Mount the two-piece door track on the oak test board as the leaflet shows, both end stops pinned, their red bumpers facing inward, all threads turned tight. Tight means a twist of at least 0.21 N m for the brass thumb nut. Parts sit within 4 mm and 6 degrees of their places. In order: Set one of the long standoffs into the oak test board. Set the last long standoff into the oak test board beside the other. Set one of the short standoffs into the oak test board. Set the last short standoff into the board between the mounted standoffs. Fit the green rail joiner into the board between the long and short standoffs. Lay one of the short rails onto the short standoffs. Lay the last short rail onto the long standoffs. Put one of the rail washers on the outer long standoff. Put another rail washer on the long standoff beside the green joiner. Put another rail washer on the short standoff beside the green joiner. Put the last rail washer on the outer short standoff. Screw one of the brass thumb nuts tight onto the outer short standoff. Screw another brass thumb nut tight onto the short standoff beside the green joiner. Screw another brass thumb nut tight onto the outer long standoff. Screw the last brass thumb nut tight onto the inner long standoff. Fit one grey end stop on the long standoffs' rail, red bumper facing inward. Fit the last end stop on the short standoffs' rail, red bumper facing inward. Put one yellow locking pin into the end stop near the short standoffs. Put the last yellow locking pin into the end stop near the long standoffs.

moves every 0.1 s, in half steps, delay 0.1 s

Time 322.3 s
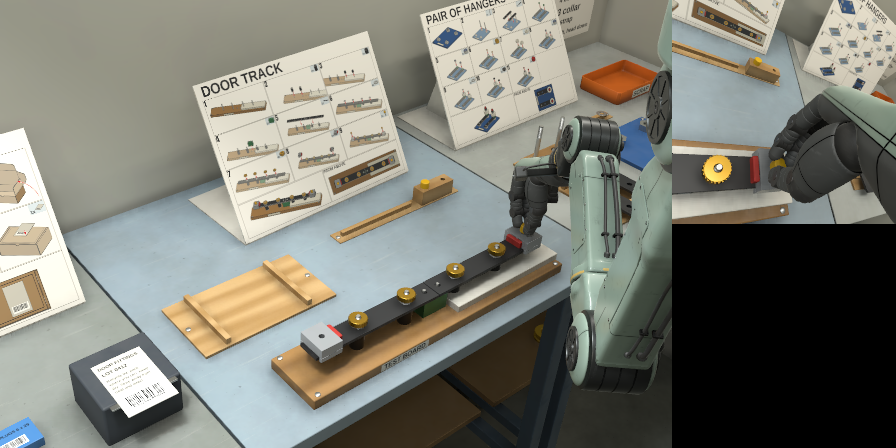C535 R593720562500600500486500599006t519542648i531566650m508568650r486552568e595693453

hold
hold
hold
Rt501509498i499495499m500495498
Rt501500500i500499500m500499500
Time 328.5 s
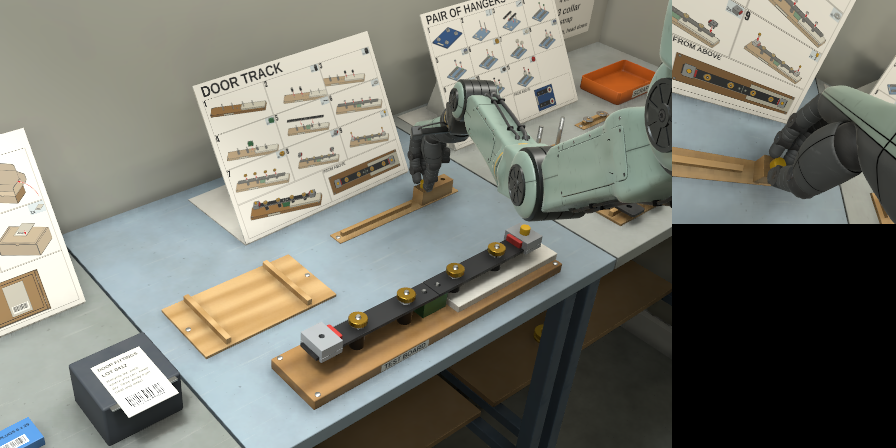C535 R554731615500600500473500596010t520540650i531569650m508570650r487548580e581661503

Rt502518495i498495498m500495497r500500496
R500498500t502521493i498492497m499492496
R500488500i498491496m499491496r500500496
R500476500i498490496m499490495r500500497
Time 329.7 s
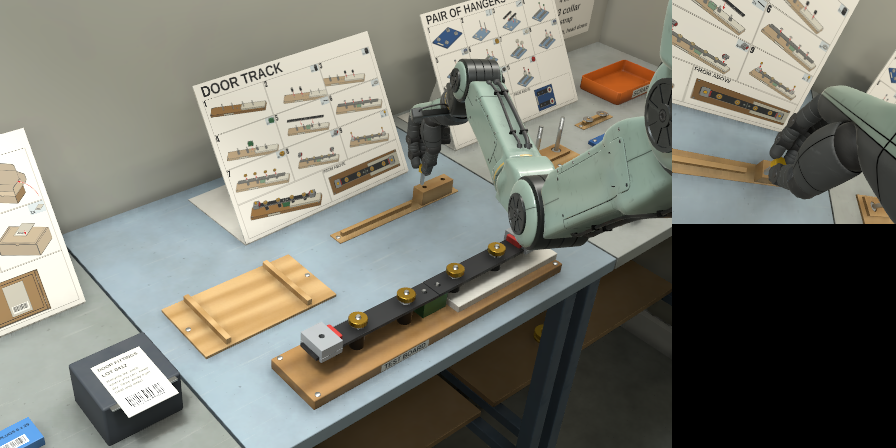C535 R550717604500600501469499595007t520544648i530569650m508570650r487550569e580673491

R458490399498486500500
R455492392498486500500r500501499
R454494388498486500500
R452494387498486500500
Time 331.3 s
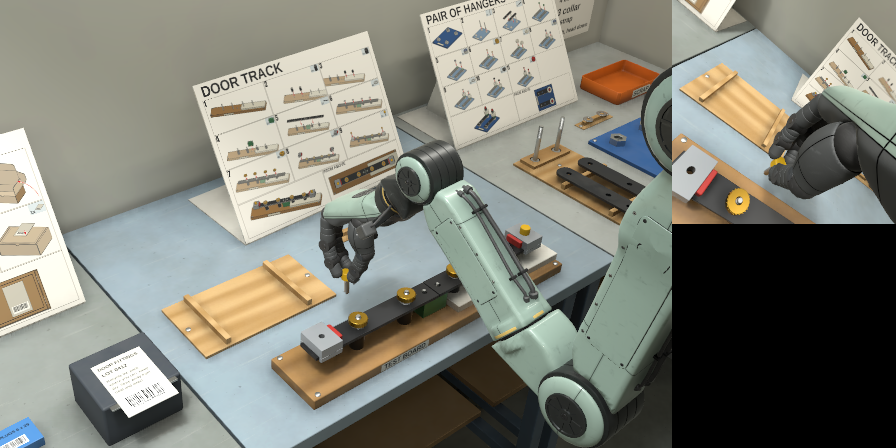C535 R511709507501600501433499574006t520544648i531568650m508570650r486551567e587696434

R466508421498490502500
R477516447498492502500
R489516474
R494508491
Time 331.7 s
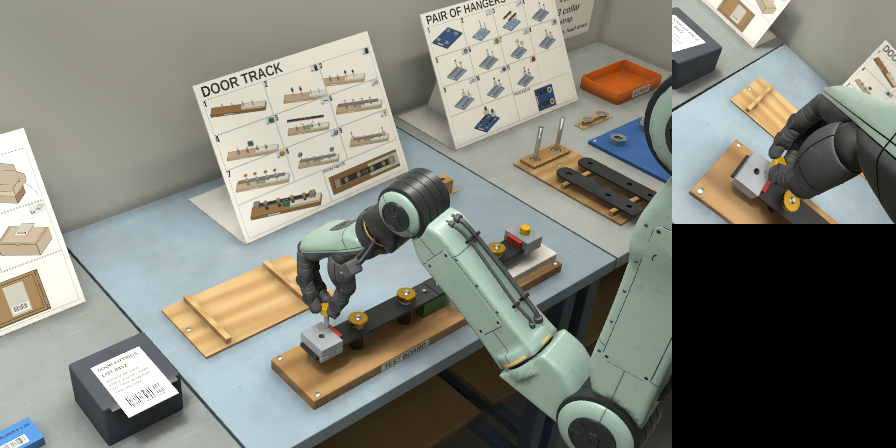C535 R505711492501600501428500570006t520544648i531568650m508570650r486551567e590696429

Rm499489495
hold
hold
R500500502
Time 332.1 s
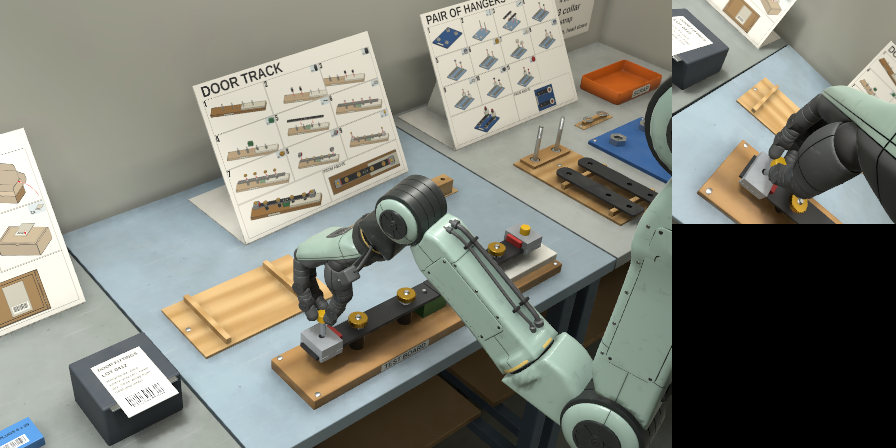C535 R505712492500600501428500570005t520544648i531568650m507570650r486551567e590696429

R497502506
R495506503
R498508502
R500510500
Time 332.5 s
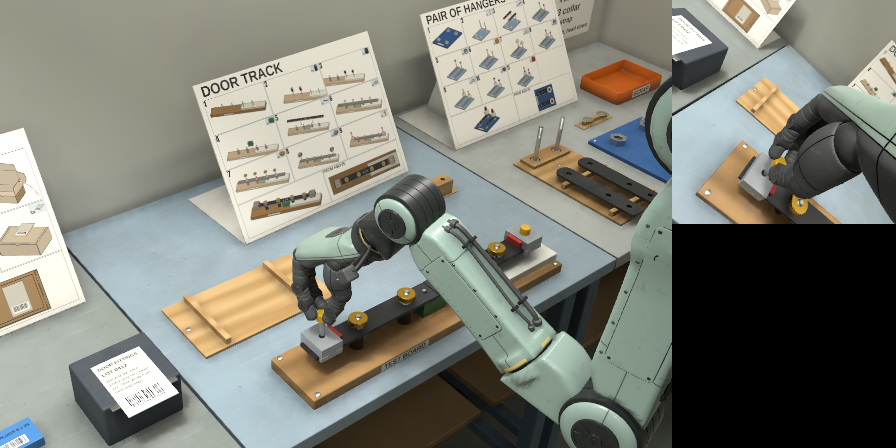C535 R504713492500600500428500570005t520544648i531568650m507570650r486551567e590696430

R500514500
R500514500
R500514500
R500516500
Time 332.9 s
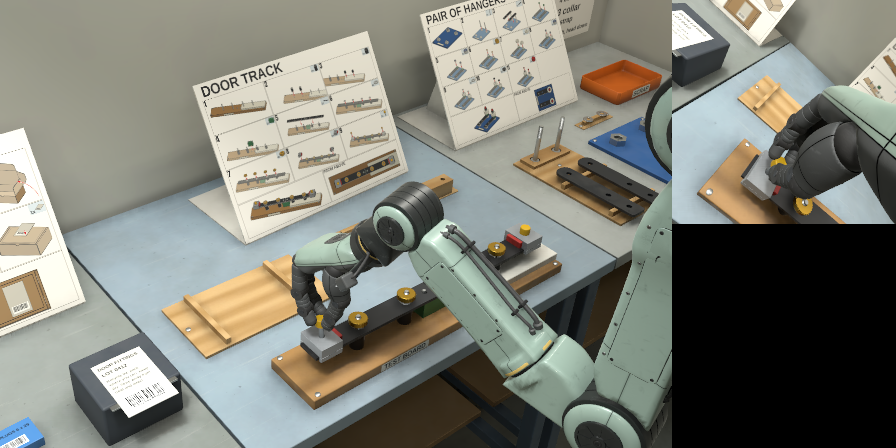C535 R504715492500600500428500570005t520544648i531568650m507570650r486551567e591696429

R500516500
R500514498
R502512498t501517494
R502510500
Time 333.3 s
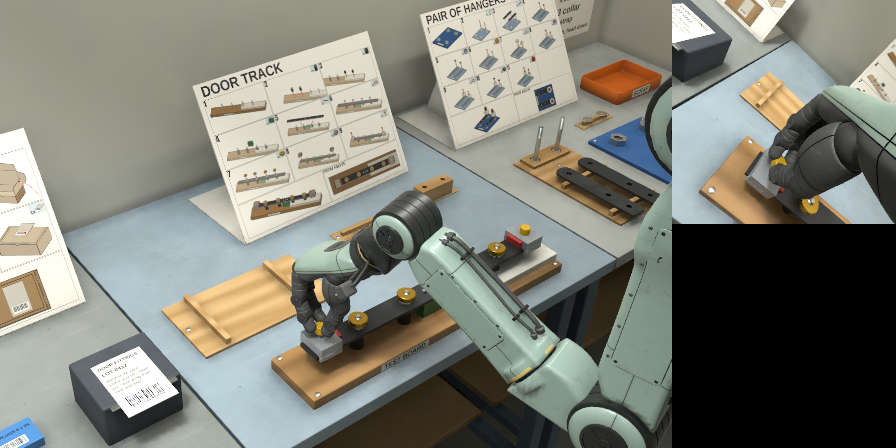C535 R504719492500600500428500570005t520544648i531568650m507570650r486551567e592696428

R500506500
hold
hold
hold
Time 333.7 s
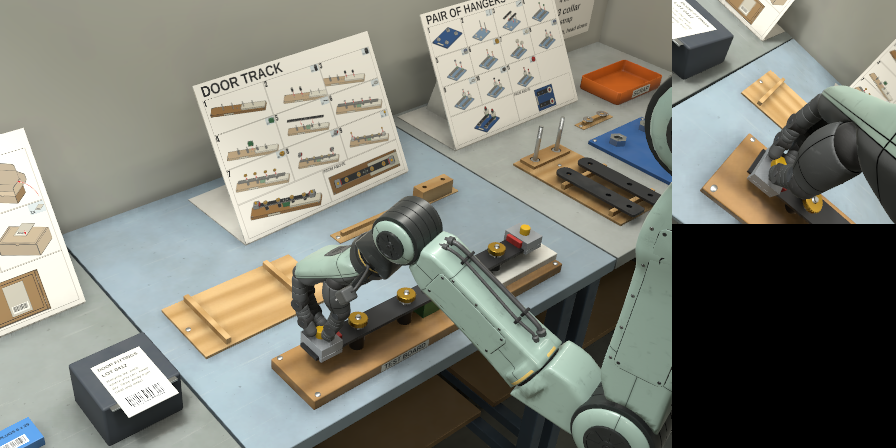C535 R504720492500600501428500570005t520544648i531568650m507570650r486551567e593696427

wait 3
R500498498
hold
R500500500
hold
Rt500513496i498493497m500492496
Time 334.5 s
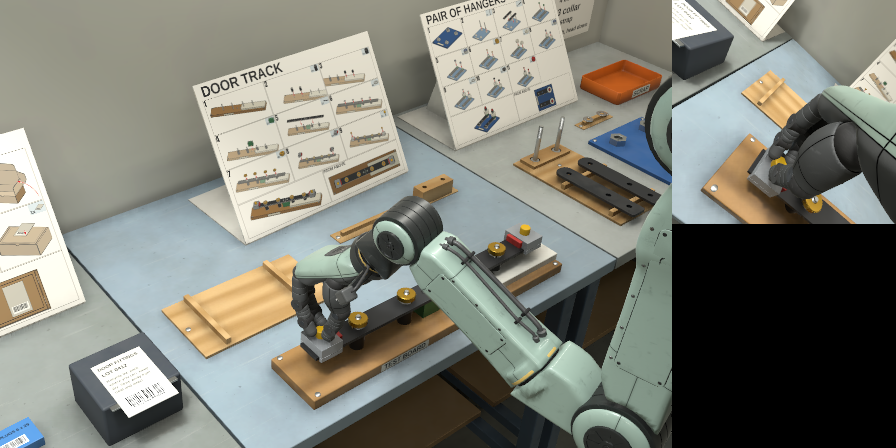C535 R504720492500600501428500570005t520544648i531568650m507570650r486551567e593696427

Rt500504499i499498499m500497499
Rt500499500i500501500m500501500
hold
Ri500501500m500501500
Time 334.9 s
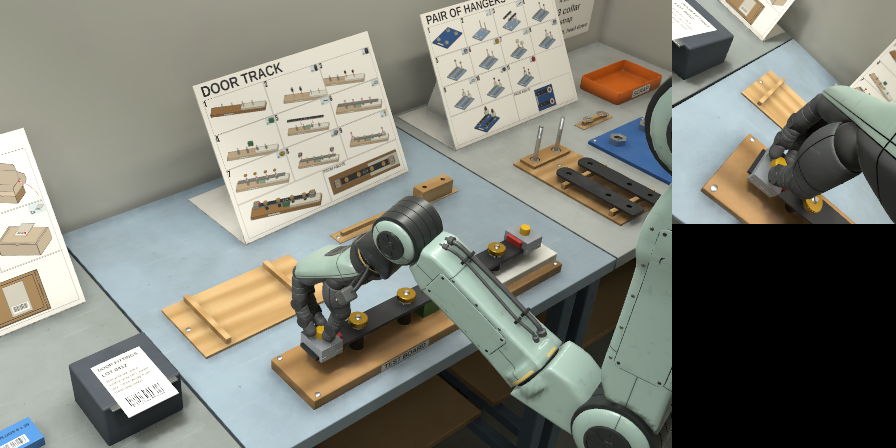C535 R504720492500600501428500570009t520542649i532569650m507571650r486551567e593696427

Rt500500499i500501500m500501500
Rt500497500i500503500m500503500
Rt500493500i500508500m500507500r500499504
Rt500490500i499512499m501510499r500497507
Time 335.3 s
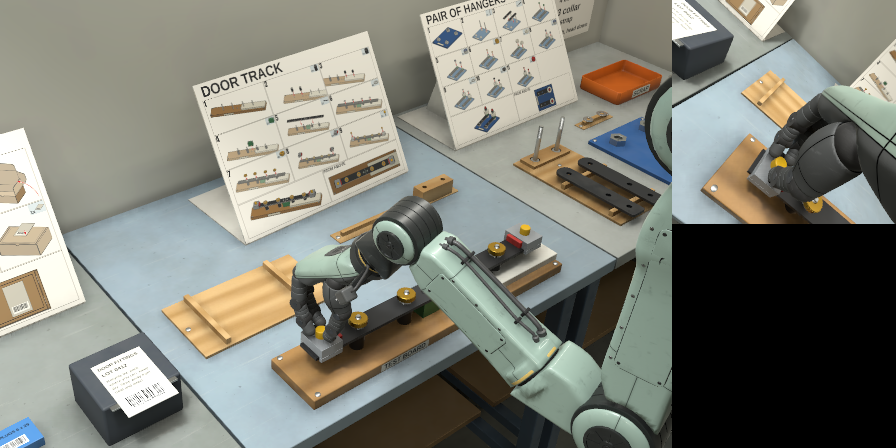C535 R504720492500600501428500570015t520539649i532572650m507575650r487551568e593696427

Ri499509500m501507500r500498509
Ri499504500m501503500r500498507
Rr500500505
Rm500499500r500500503
